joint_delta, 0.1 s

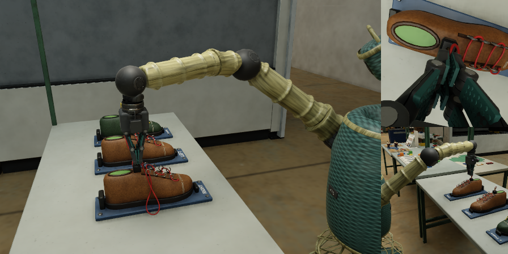R joints 129 3 52 56 -40 -88 117, 878 67 1003, 1 -1 -100, -98 -22 0, 2. Torso joints 366. Camera 767 969 1426, -6 -94 -35, -100 7 -1

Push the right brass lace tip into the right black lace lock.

R494503496511500513502498
